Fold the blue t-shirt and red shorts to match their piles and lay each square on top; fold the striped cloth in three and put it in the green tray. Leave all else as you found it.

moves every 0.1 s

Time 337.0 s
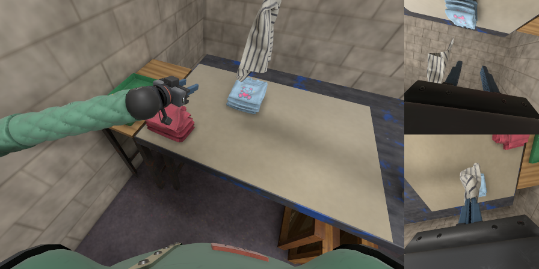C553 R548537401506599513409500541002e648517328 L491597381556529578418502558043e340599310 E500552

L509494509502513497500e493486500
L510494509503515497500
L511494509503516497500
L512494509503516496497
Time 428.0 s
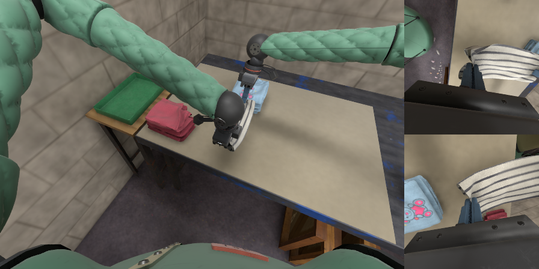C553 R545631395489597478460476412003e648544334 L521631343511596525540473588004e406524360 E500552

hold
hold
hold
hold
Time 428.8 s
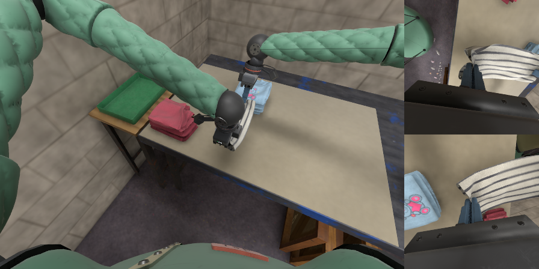C553 R546631396489597478460476412003e649544334 L522631344511596525540473588004e408524361 E500552

hold
hold
hold
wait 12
B500500502
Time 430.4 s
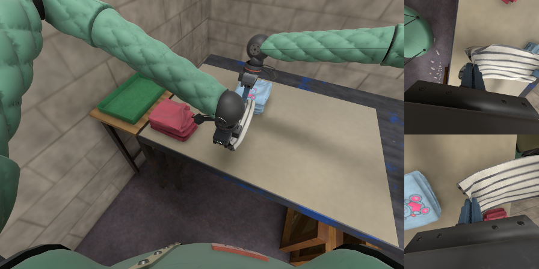C553 R546631396490597478460476412003e649544335 L522631344511596525540473588004e408524361 E500552

hold
hold
hold
hold
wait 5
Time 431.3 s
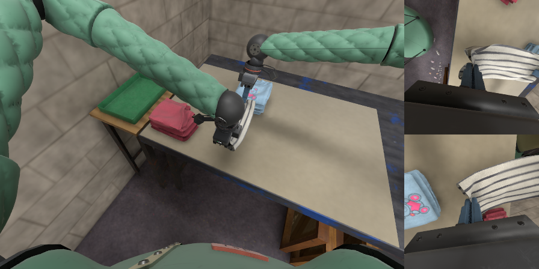C553 R546631396490597478460476412003e649544335 L522631344511596525540473588004e408524361 E500552

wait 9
B500501501
B499506511
B498514528
B497522545
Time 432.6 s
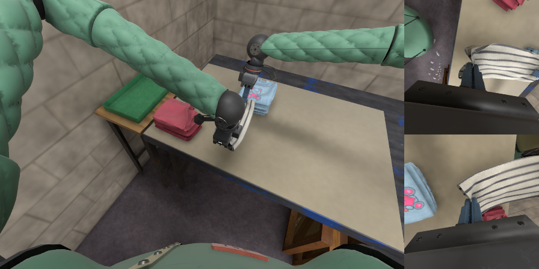C553 R545632396488597478460475412003e646544334 L521632344510596525540473588004e405524361 E500552

B496527553
B496529554
B496524545
B497515528
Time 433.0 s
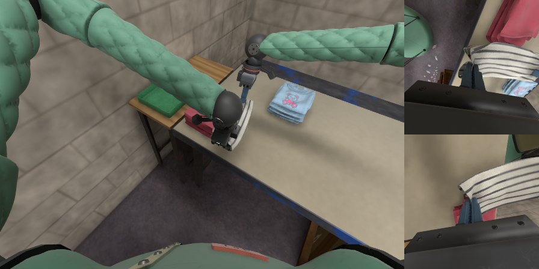C553 R545631394491597478460476412003e650543332 L521631342512596525540473588004e408523358 E500552

B499508516
B503505520
B508506535
B512508551
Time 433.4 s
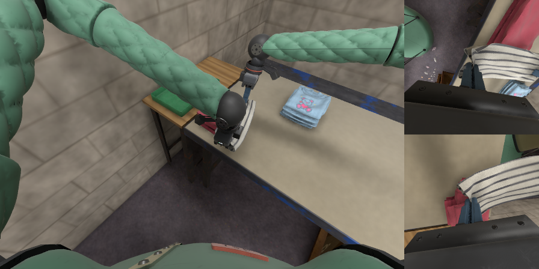C552 R545631396488597478460476412003e646544335 L521631343510596525540473587004e405524361 E500552

B514511561
B515512567
B515512562
B513510554
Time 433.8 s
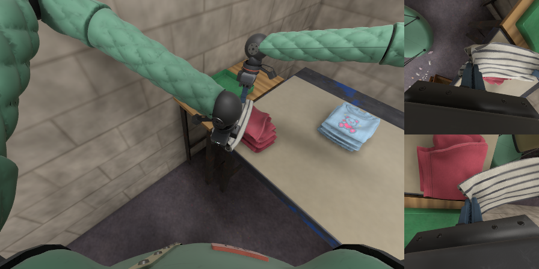C553 R545631394490597478460476412003e649543332 L521631342512596525540473588003e407523358 E500552

B510507541
B505504523
hold
hold
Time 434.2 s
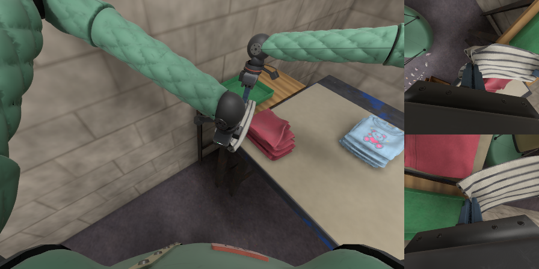C553 R546631394489597478460476412003e649544332 L522631342511596525540473587003e408523359 E500552

hold
hold
R498499505 L497499505500501500500 B500500500
R500499510500501500500 L497499511
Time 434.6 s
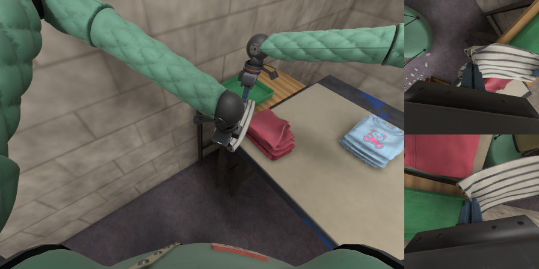C553 R545631396489597478460476412003e648544333 L521631343511596525541473587003e406523359 E500552

R501498513500502500500 L497499515500502500500
R502498514501503500500 L498499516500502499500
R502498517501503499500 L498498517500503499500
R502498519501503499500 L498498520500503500500
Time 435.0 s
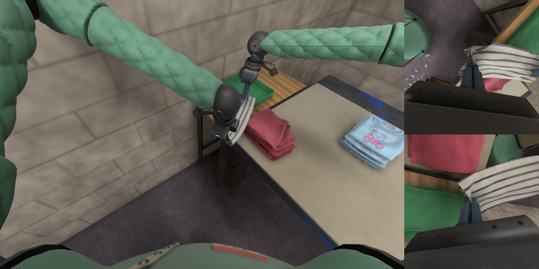C553 R546631402489597479456476413003e647545335 L521631350512596524543473586003e403524358 E500552

R502498521501503499500e486503512 L497499523500503500500e494500498
R502499523501503500500e485502512 L497500525501503500500
R503499524501503500500 L497499526501503500500
R504499525501504499500 L498499527500504500500
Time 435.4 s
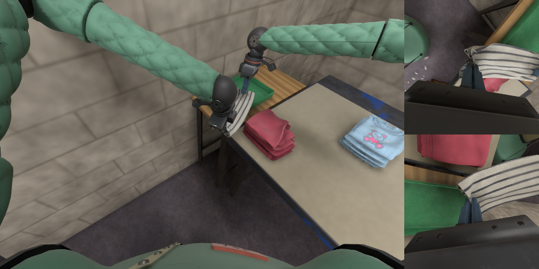C553 R548631411488597480452477415003e643545337 L520632361513596524547473584003e401522357 E500552

R505500525501504499500 L498500529500504499500
R505500526501504499500 L498501530500504499500
R506500526501504500500e483508513 L498501531500504500500
R506500526501504500500e482507513 L498500532501505500500
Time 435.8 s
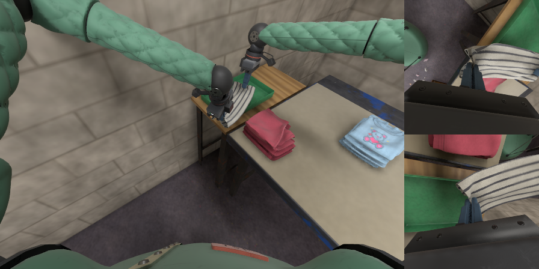C553 R550632421488597481448477418003e639546340 L520632372515596523551473581003e398524357 E500552

R508501526501505499500e482506512 L499500532501505500500
R509502526501505499500e480510514 L499502532500505499500
R509499526501505499500e481509513 L500499533500505499500
R509501525501505499500e480509513 L500501532501505500500
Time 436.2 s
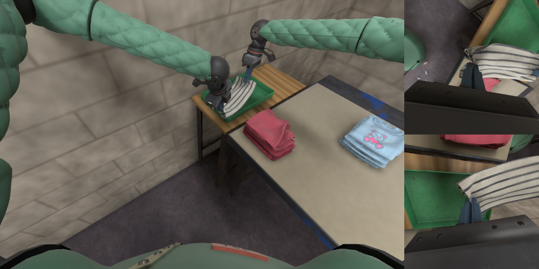C553 R554634434487598482442478422003e635548343 L520634387517596522558473577003e397526357 E500552

R510503524502505499500e480510513 L501503532501505500500
R511503523502506499500e482511511 L501504532501506499500
R511504522502507498500e481513512 L501504531501506499500
R510505522502507498500e479511513 L501505530501506499500
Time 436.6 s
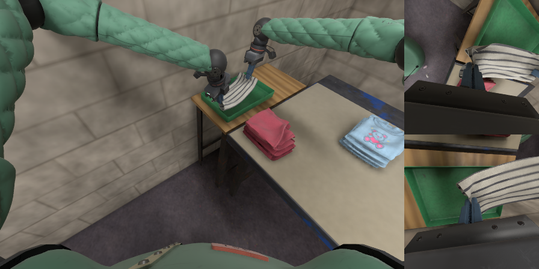C553 R559635444487598485435480427003e630549346 L520635401519596521564472572003e399529358 E500552

R510510520501506498500e477514513 L502509528501506499500
R511510519501506499500e477515514 L503511528501506499500
R510511518502506499500 L503512526501506499500e514522507
R511511517502506499500 L503512524501506499500
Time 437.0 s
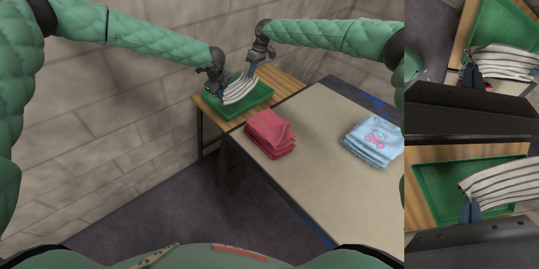C553 R563639452488598487429482432003e626550348 L522639413522596520569471566003e402534359 E500552

R510512515502506499500 L502511523501506499500
R509513513501505499500 L502513521501505500500
R508511512501505498500 L502511520501504500500
R509510512501505498500 L503511519501504500500
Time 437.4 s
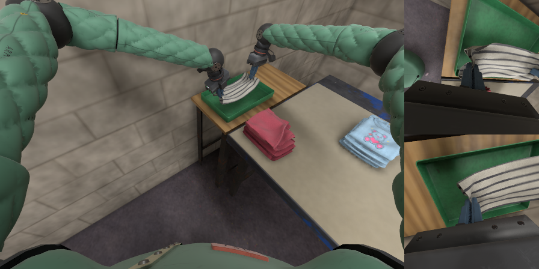C553 R567646458488599489424484438003e622555350 L523646422523595519574470560003e405541361 E500552

R508509510501504499500 L502510516501504499500e515521505
R507508508501504499500 L502509514501504499500
R506507506501503499500 L501506512501503499500
R505505505501503499500 L501506509500502500500
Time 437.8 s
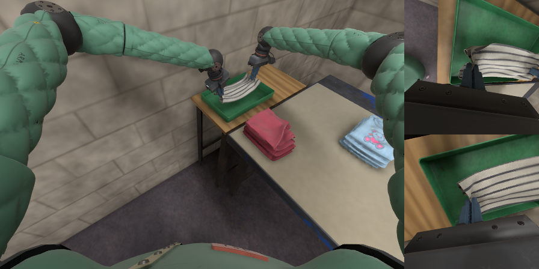C553 R570650462489599491420485441003e619558351 L524650428525595518577469556003e408546362 E500552

R503502503 L500503505500501500500
hold
hold
L500497499501500500500
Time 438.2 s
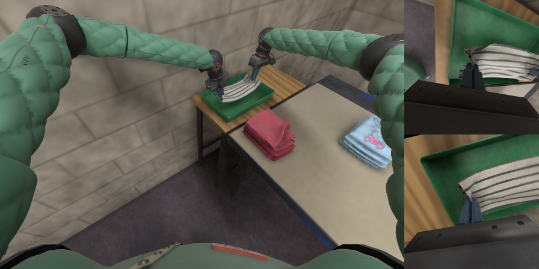C553 R572651464489599492419486443003e619559351 L525651430525595517577469555003e409548362 E500552

hold
hold
hold
hold
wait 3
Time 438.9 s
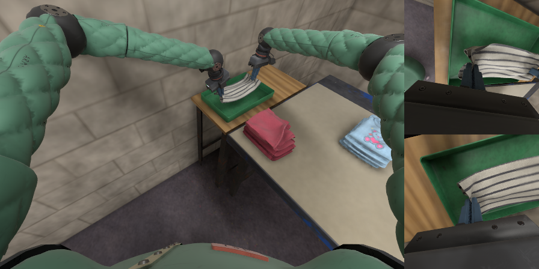C553 R572651464489599492419486443003e619559352 L525651430525595518577469555003e409548362 E500552

R499501499 L500501500
R500505500 L500505501
R501508501 L501509501500500499500
R501510502 L501511501501500499500
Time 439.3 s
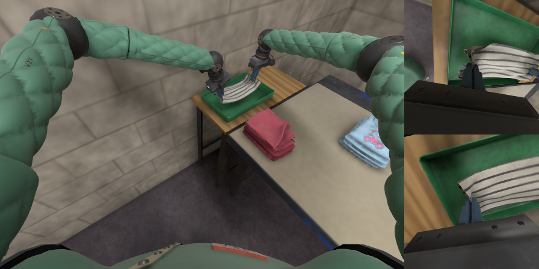C553 R572654464489599492419486443003e618561352 L525654431526595518577469555003e410550362 E500552

R500512502500500500500 L500512501501500499500
R501514502500500501500 L500514502501500499500e511519502
R501514502 L500514502501500498500e511518502
R502515501 L501515501e510519501
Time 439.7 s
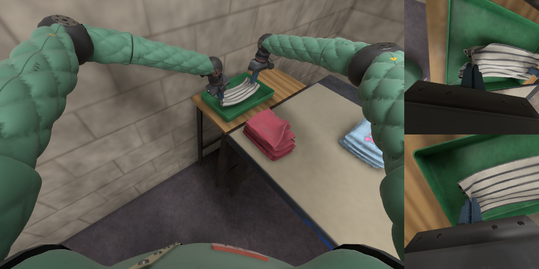C553 R573660466488599491419485443003e615565353 L526660432528594519577467555003e411553362 E500552

R501515501500500500500 L500515500502500499500
R501515500499501500500 L500516500502500498500
R500512500 L500513501
R500511499500500501500 L499511500501500498500
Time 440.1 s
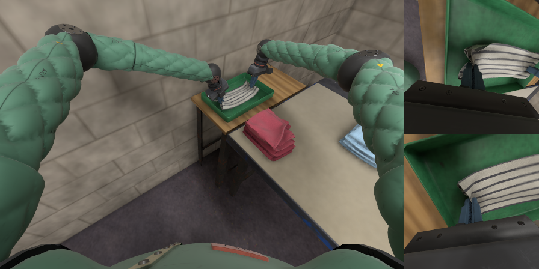C553 R573667466487599490419484443003e611570354 L526667433530593521576464554003e412558362 E500552

R501508500500500501500 L500509499
R501506499 L499507498501500499500
L500503499
R499500498
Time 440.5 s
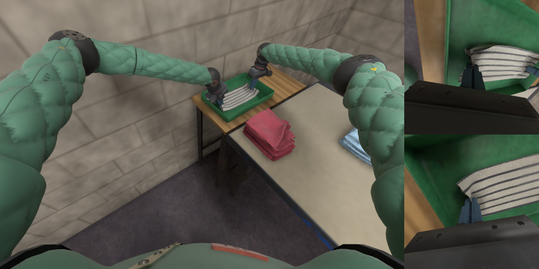C553 R574670467486598490419483443003e610573354 L526671433531593521575463554003e412561362 E500552

R499498498
L499498498
hold
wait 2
R500498499
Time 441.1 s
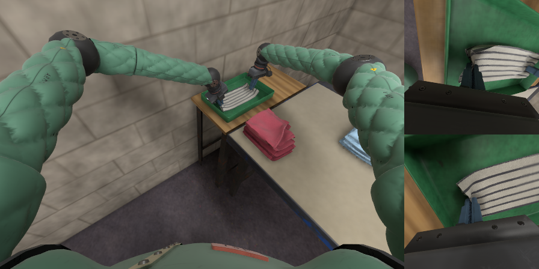C553 R574671467486599490419483443003e610573354 L526671433531593521575462554003e412561362 E500552

hold
hold
R499497498
hold
R501497499500500499514 L498498498499500502511
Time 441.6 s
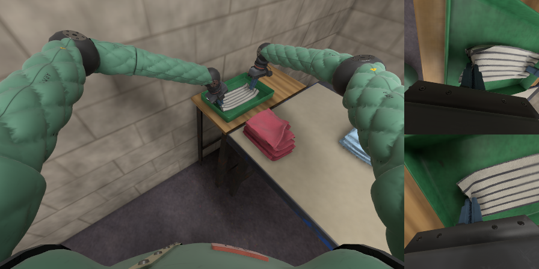C553 R574670467486599490419483443003e610573354 L526671433531593521576463554003e412561362 E500552

R503498501501500499512 L496498497496500506500
R504498502501500498526 L495497495494500509523
R506498502501500498500 L495497495493500510500
R505494502501500498500 L494494495495500508500e519501503
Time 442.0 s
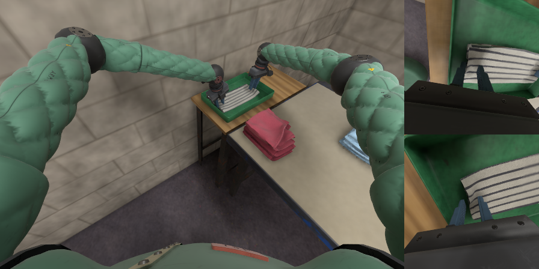C553 R576671468488599491419485443029e609574354 L525670432519597513579477557026e416560363 E500552

R504489501e479503507 L495490496497500504500e513500501
R500483499 L496484497
R499478499 L496481497
R499475498501500499500 L497477498
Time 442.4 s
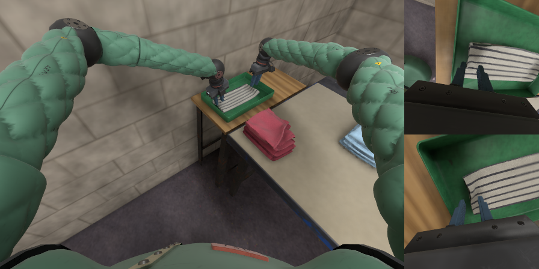C553 R577664469489599492419486443029e610569354 L523664431517598512580479557026e416555363 E500552

R500474497502500498500 L499477498500500501500
R501473494502500497500 L501477499499500501500
R500473491502500497500 L502477499499500501500e509495502
R500475488502500497500e502487500 L502478499499500501500
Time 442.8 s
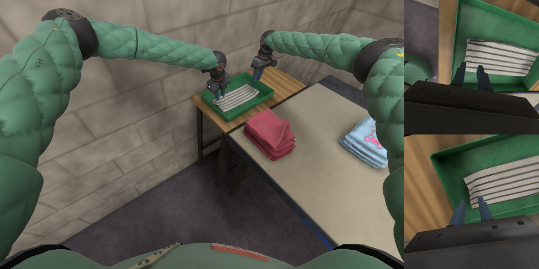C553 R577654467493600495419491443029e617562352 L524655431516598511580480557026e415550363 E500552

R500476488502500497500 L502480498
R500479488 L503484498499500501500
R500484488501500498500 L502487499
R499489491 L502492499
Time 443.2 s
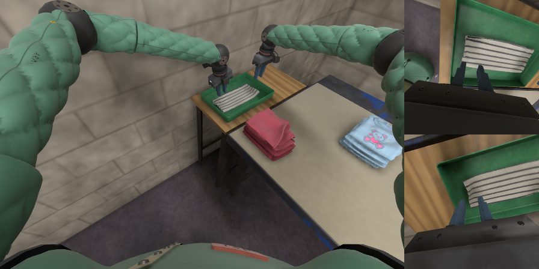C553 R578647463496600497418495442029e623554349 L525649431515598510580482557026e416546363 E500552

hold
L500498499
R499498499
hold
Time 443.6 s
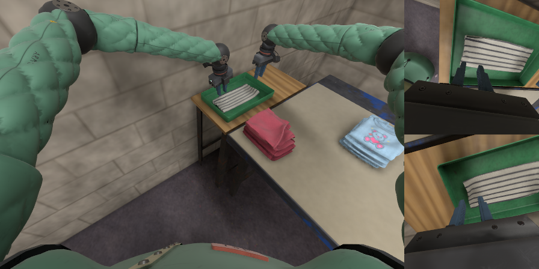C553 R577647462496600497418495442029e624553349 L526649431515598510580482557026e417546363 E500552

R500496497 L498500499500500501500
R501493494 L497503501499500502500
R502490491501500499503 L497508504499500502500
R503488489 L497511506499500502500
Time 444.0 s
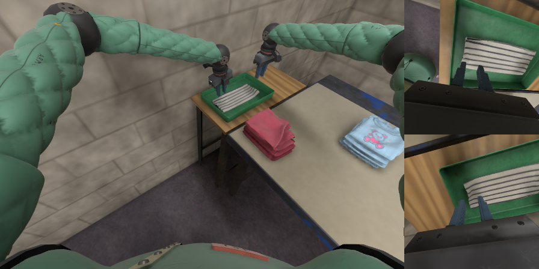C553 R578644460497600498418496442032e627552348 L525652433513599509580485557026e418547364 E500552

R503487488501500499500 L496512507498500503500
R503486486501500498500 L495513507497500504500
R504486484 L496515507497500504497e525522503
R505485483501500498500e505495497 L496517506497500504497e525521502
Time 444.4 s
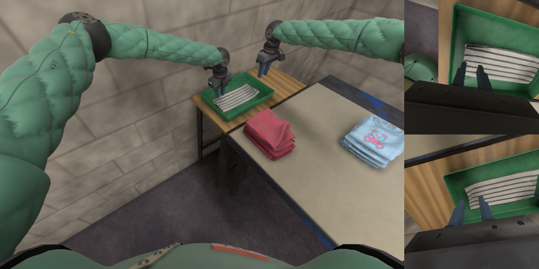C553 R580639454499600499418498442032e633548344 L524658436507600504581491558023e423552364 E500552

R505484481501500498504e506494496 L496516506498500504500
R504484479e507495495 L496517504499500503500
R504486478e507497495 L497518503499500502500
R505487477500500500500 L497519503
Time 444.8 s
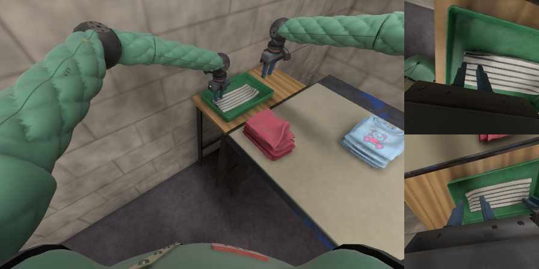C553 R582634446500600500418500442036e640542339 L522666438503600502581496558023e428557365 E500552

R505487477500500500505 L497516503
R505487476 L497512502
R504490476 L495506505
R504491477 L493501508
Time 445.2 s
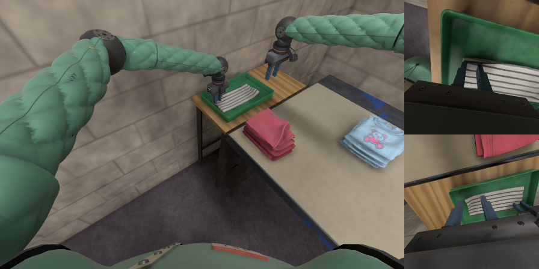C553 R584631438500600500418500442041e648540332 L521671440503600502581496558023e429562365 E500552

R504492478500500500504e506499495 L492500509500500500497
R503493479 L492500508500500500496
R502494481 L494500505501500500508
R502495482 L496500503501500500503
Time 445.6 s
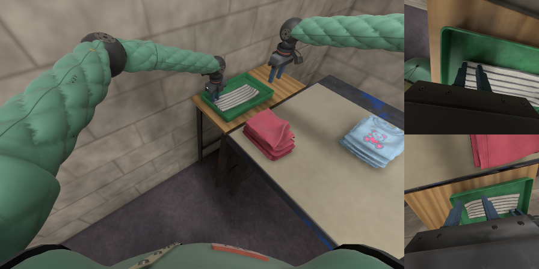C553 R586629429500600500418500442045e653538327 L518672444503600502581496558022e429563365 E500552

R501494484 L498500501
R501495487 L499500500
R500496488
R501496487 L498497499
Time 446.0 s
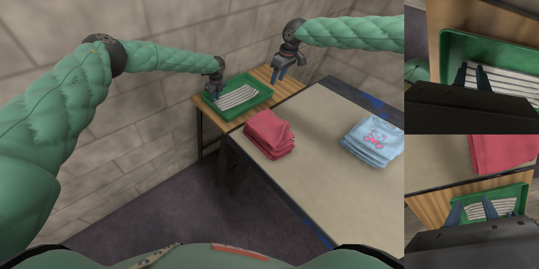C553 R587627424500600500418500442045e657538323 L518673444503600502581496558022e430564365 E500552

R501496484500500499503 L498495499
R501495480e503498496 L499492499
R501495477501500498505 L500489498e512503501
R502494475501500498500 L499487498
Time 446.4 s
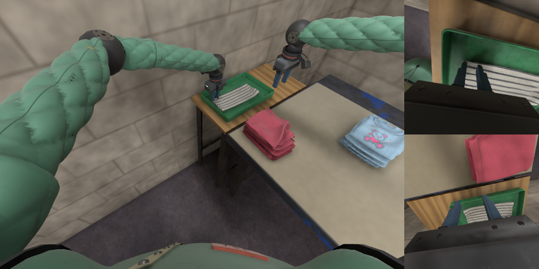C553 R588626416502600502418503442050e661535319 L518670444503600502581496558022e429562365 E500552

R501494475501500498500 L499484499
R501496474 L499483498501500498500
R501495475501500499500 L501479495502500497504
R500495474 L501476492502500497500
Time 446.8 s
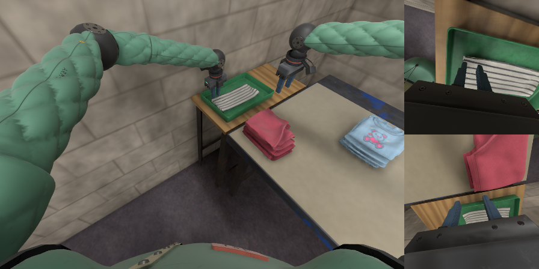C553 R588625406504600503418505442050e666535312 L518663443506600504581493558025e425558365 E500552

R500495476500500499503 L502474489502500497505e498490501
R500496478500500499500 L503472488502500497500
R499497480500500499503 L503471488502500497500
R499498483500500499500 L503474487501500498500
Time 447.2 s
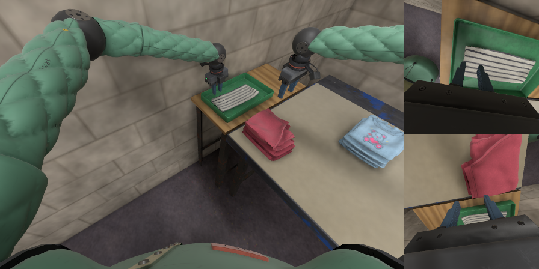C553 R588624398505600503418506442055e670535307 L520652439510599507581488557027e420550365 E500552

R499498486 L503476489501500498503
R499498489501500499500 L502480490501500498500e500496500
R498498492e497500503 L501485493e502497501
L500491495
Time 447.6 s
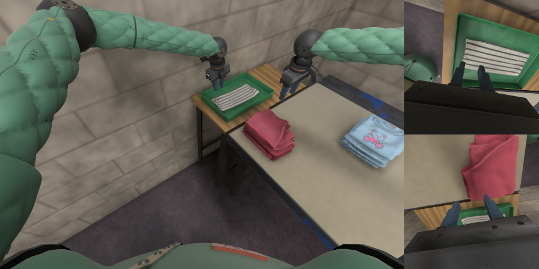C553 R589623395506600504418507443055e671535305 L521645436512599508581486557030e416544364 E500552

hold
hold
hold
R501497492500500500503 L499495495500499500503
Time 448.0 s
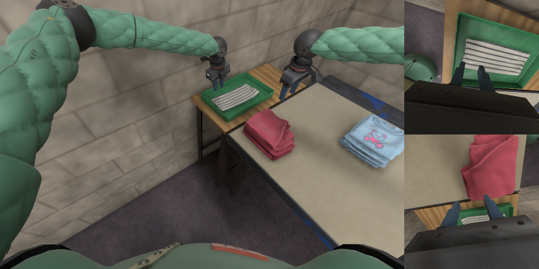C553 R589623394506600504419507442055e671534305 L521645436512599508581486557030e416544364 E500552

R502495485500501500505 L498492490500498500508
R503493480500502500500 L497489486500498500500
R504492477500502500504 L496487483500497499506
R505492473500502499500 L495486482500497499500
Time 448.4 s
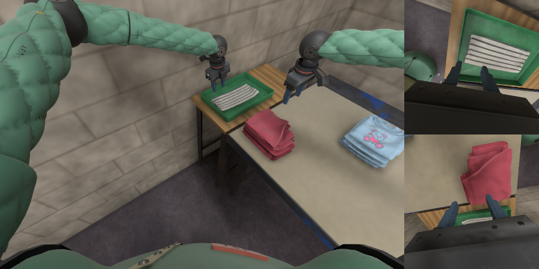C553 R590621386506600504417507444064e675535299 L520641430512599508578485560044e413541363 E500552

R506492470501502499504e509501484 L494485480500497500508e496493499
R506491468501503500500e510501481 L495484478499496500500e495490498
R507490466500503500505e511502479 L495483477499495500508e495491498
R508491463500503499500 L494482475499495499500e492491497
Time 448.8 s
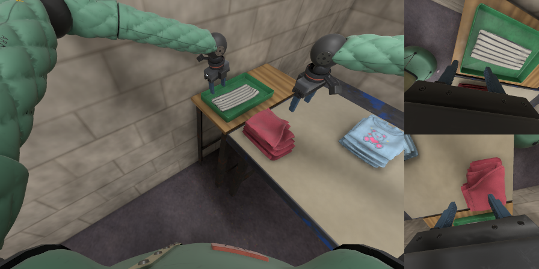C553 R593618373507600505415508448073e681536289 L519635421511599508575486565060e407534362 E500552

R507490463500503499505 L494481474499496499508
R507490462500503500500 L493481474499496500500
R507490462500503500504 L494482474499495500507
R508490463500504499500 L495482475499495500500
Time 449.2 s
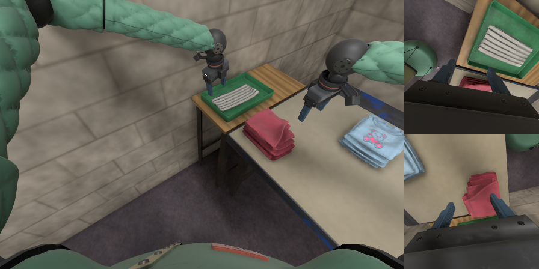C553 R597615358507600505413509452082e687539275 L516628411512599508570486570075e402528359 E500552

R508490465500504499504 L494482476499496500506e496490497
R506491467 L495483477499496499500e497490497
R506491469500502500500 L495485478499496499505
R505492472500503500500 L495486481499497500500
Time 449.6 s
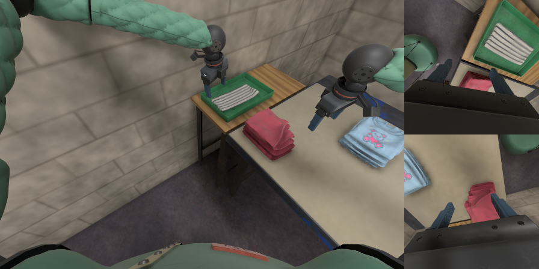C553 R600611345508600506411510455086e691543263 L515621403512599508566486574086e397522357 E500552

R504493475500503499504 L495487483500497500504
R503494479 L497489486500497500500
R503495484500501500500 L497491489
R501496490 L498495493499499500500
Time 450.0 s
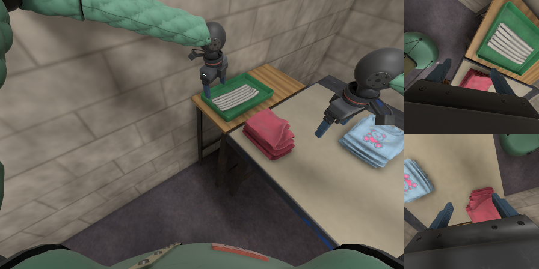C553 R602610338508599506410510457090e693546254 L514618398511599508563486576090e395519356 E500552

hold
hold
hold
R499499499 L499498499
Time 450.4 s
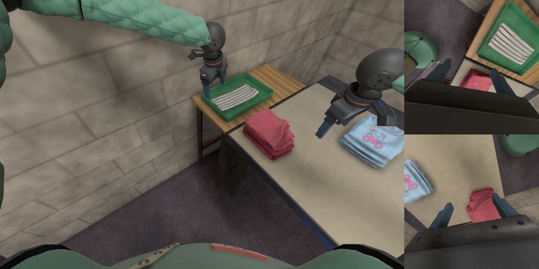C553 R602610338508599506410510457090e693547253 L514618398511599508563487577090e394519355 E500552

hold
hold
hold
hold
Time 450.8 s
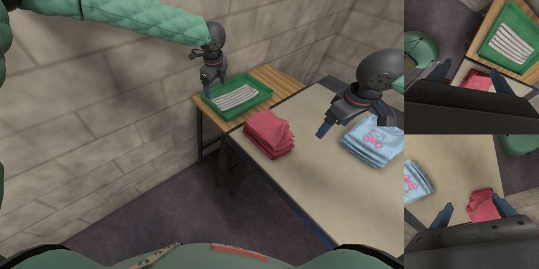C553 R602610338508599506410510457090e693547253 L514617398511599508563487577090e394519355 E500552

hold
hold
hold
hold
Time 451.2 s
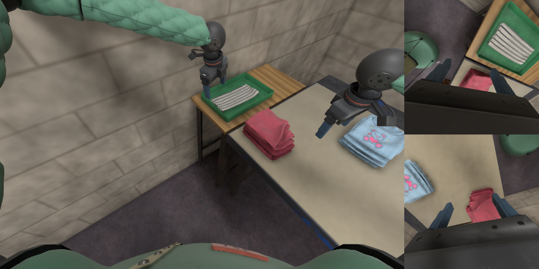C553 R602610338508599506410510457090e693547253 L514618398511599508563487577090e394519355 E500552

hold
